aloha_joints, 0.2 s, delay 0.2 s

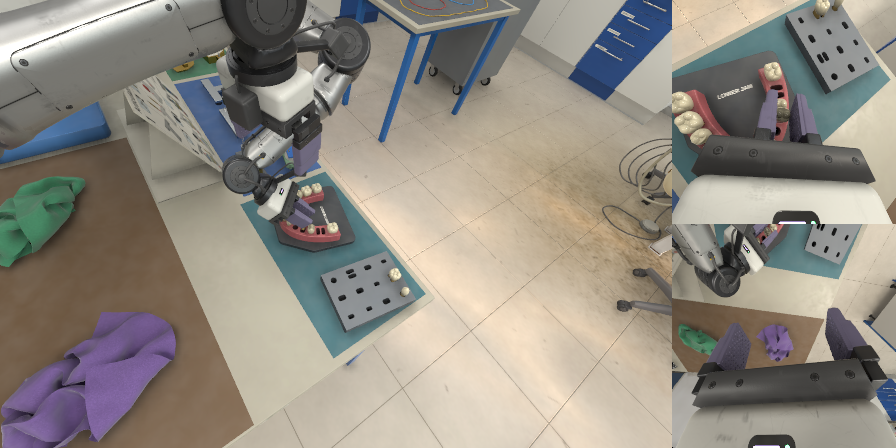R joints 92 12 -78 88 -88 96 -18, 519 39 400, 2 11 -99, 100 8 3, 94. L joints 73 23 -120 108 19 -100 -45, 491 145 97, 70 42 -57, 51 -86 0, 18. Torso joints 441. Base. Camera 761 -172 676, -29 50 -82, 75 65 13
[1.275, 0.399, -2.094, 1.888, 0.339, -1.750, -0.791, 0.20, 1.612, 0.208, -1.366, 1.541, -1.533, 1.675, -0.310, 1.00, 0.441, 0.000, 0.000, 0.000]

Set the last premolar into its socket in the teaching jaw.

[1.256, 0.387, -2.099, 1.860, 0.327, -1.748, -0.781, 0.00, 1.612, 0.208, -1.366, 1.541, -1.533, 1.675, -0.310, 1.00, 0.441, 0.000, 0.000, 0.000]
